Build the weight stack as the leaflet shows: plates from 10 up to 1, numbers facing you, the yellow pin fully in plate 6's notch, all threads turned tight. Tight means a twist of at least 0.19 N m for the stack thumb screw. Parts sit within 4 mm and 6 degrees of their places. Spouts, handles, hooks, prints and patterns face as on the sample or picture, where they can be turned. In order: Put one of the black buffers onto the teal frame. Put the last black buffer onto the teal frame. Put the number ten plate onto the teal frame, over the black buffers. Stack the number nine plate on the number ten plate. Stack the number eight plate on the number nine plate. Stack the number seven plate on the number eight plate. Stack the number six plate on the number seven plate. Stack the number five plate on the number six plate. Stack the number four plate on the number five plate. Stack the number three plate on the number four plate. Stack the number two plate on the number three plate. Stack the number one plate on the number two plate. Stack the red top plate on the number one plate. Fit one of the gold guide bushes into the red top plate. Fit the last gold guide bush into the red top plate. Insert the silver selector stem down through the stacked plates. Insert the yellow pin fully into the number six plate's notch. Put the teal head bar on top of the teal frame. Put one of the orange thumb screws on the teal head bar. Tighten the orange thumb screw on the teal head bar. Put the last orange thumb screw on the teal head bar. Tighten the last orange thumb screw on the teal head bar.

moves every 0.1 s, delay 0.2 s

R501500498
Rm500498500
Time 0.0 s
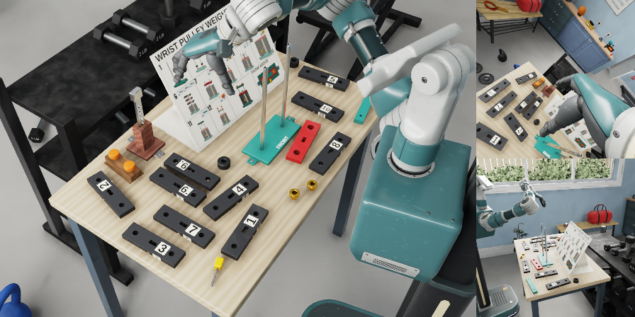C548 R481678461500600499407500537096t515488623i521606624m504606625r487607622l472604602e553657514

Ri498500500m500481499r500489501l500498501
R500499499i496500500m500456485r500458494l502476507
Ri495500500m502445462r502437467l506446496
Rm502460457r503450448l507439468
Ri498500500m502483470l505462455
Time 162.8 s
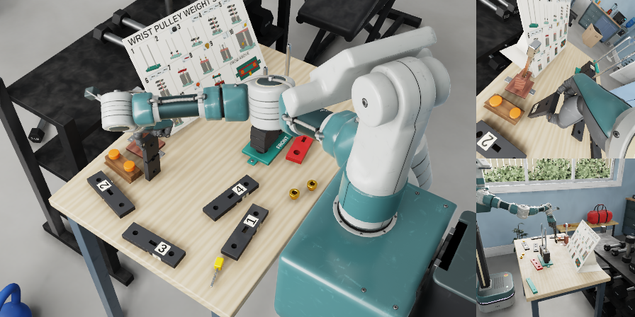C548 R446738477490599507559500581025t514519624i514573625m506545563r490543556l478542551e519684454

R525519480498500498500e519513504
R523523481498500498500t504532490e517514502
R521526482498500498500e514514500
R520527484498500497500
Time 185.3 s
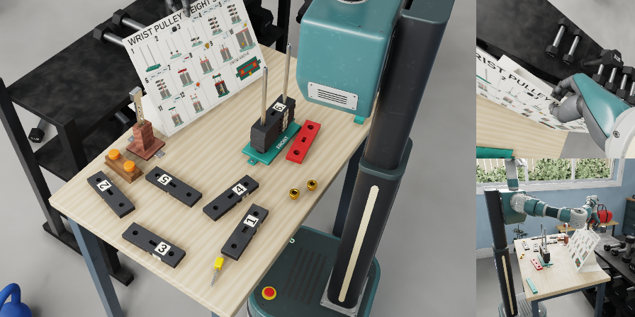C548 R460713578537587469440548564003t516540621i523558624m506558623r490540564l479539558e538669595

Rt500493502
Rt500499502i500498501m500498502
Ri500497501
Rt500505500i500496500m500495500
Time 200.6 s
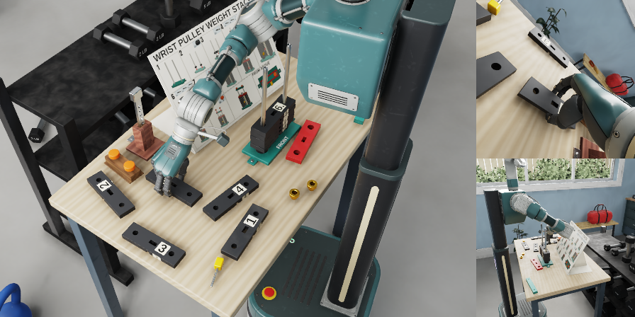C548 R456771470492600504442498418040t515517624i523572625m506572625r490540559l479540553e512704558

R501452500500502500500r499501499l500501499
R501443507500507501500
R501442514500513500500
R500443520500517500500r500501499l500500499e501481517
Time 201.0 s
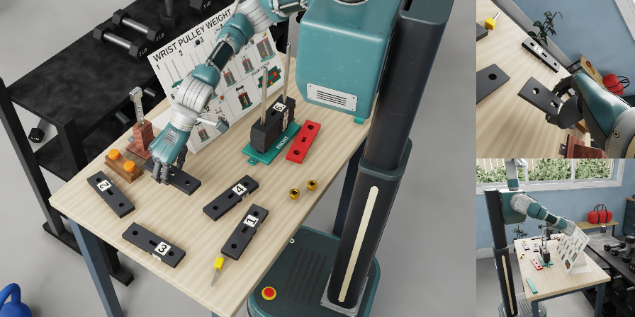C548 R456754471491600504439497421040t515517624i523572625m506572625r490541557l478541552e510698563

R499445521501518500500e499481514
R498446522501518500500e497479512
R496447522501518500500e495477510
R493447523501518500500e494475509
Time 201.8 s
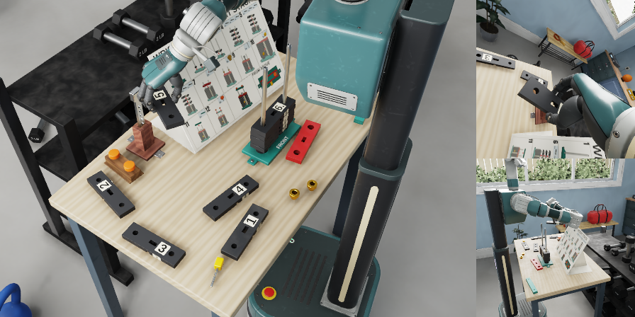C548 R451709493494599508407497464040t515517624i523572625m506572625r490542556l478541551e508680572

R480462538501514500500e503477511
R480469542501511500500e509480515
R481473545501509500500
R483477547501506500500
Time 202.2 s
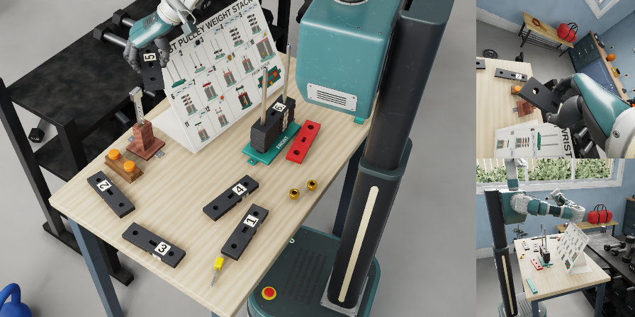C548 R443696507496599510402498481040t515517624i523572625m506572625r490542556l478541551e510670577

R486481547501503500500
R490486540
R494489529500501501500
R497493514
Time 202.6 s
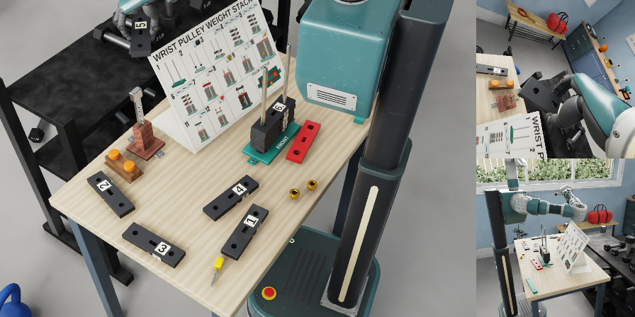C548 R437689527497599510401498487040t514517624i523572625m506572625r490542556l478541551e517666584

R499495504
hold
R501497498
hold
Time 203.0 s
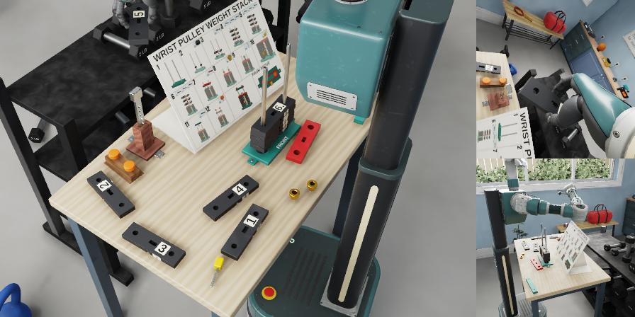C548 R436687531496599510401497487040t514517624i523572625m506572625r490542556l478541551e518666585

hold
R501498498
R502498497
hold
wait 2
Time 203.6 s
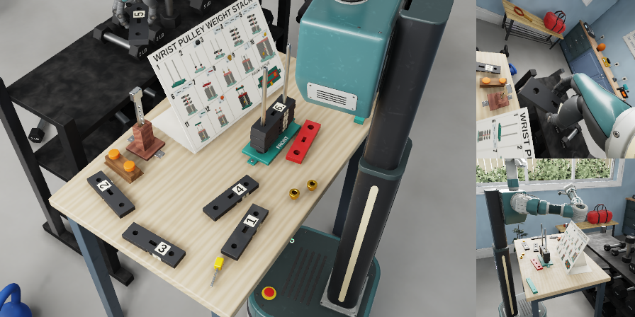C548 R436688531496599510401497487040t515517624i523572625m506572625r490542556l478541551e518666585

B499501499
B493505491
B483514475
B472525457
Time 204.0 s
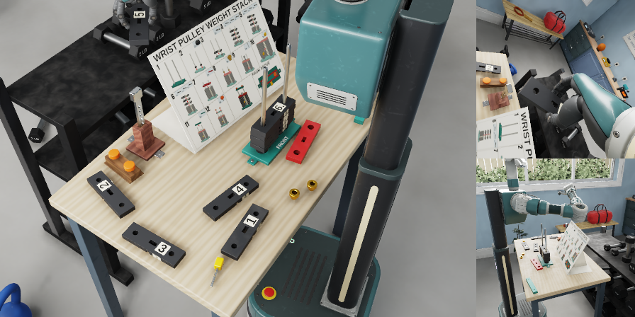C548 R437688531496599510401497488040t515517624i523572625m506572625r490542556l478541551e520666585

R504495495501500500500 B463534443
R502496495 B457539435
B455541432
B458539434
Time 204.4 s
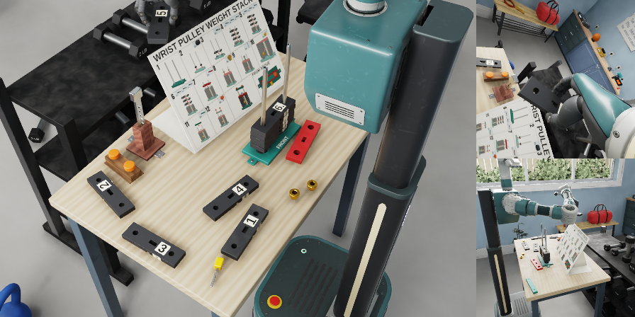C548 R459687531498599511400497506040t515517624i523572625m506572625r490542556l478541551e544666572

B464534442
B472526455
B482517472
B492507487
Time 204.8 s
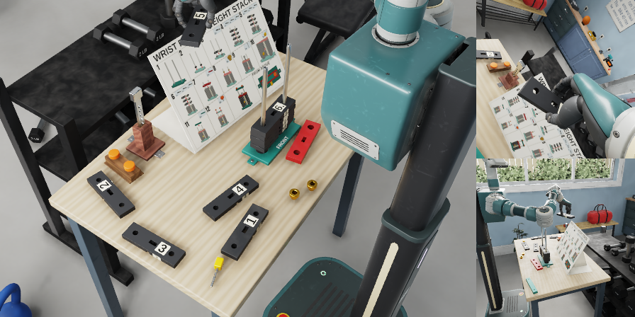C548 R475687529500599511402498520040t515517624i523572625m506572625r490542556l478541551e570666554

B493505488
B483511475
B469521456
B459529442
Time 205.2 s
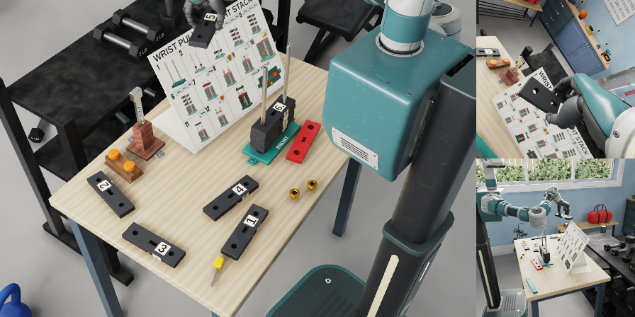C548 R483689531501599510404498527040t514517624i523572625m506572625r490542556l478541551e578666548

B453534434
B451536431
B454534434
B461529443
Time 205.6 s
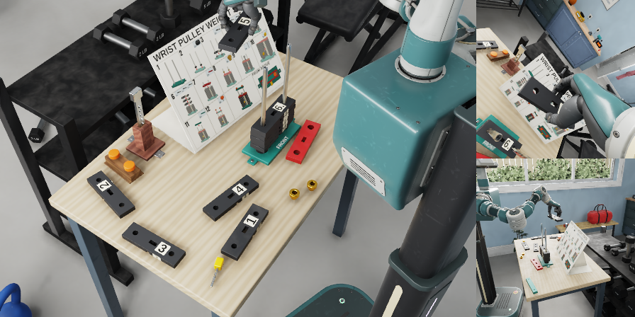C548 R505687521502599511410497543040t515517624i523572625m506572625r490542556l478541551e602666524

B471522457
B482513474
hold
hold
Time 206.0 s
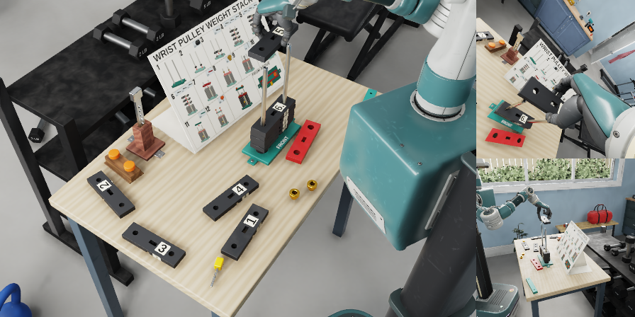C548 R520687514504599511416498555040t515517624i523572625m506572625r490542556l478541551e617666503

hold
hold
hold
hold
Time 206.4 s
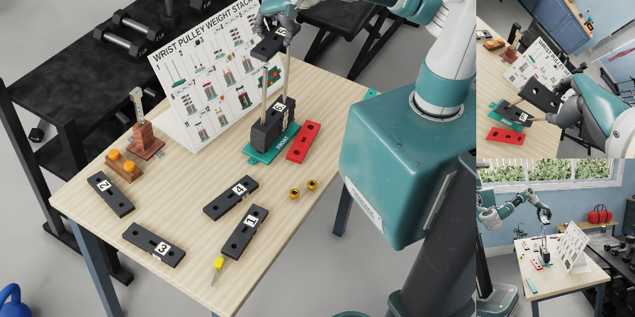C548 R520688516504599510416498554040t515517624i523572625m506572625r490542556l478541551e617666503

hold
hold
hold
hold
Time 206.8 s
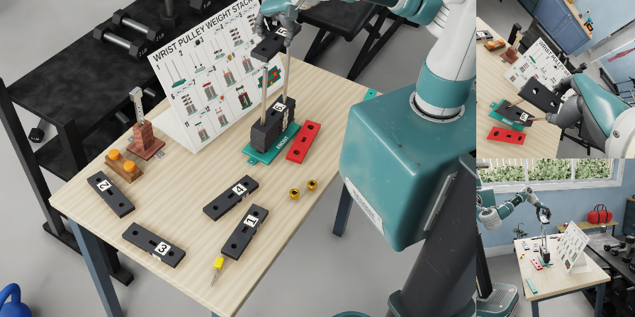C548 R520688515504599511416498554040t515517624i523572625m506572625r490542556l478541551e617666503

R502504497
R504509496
R503508497
hold
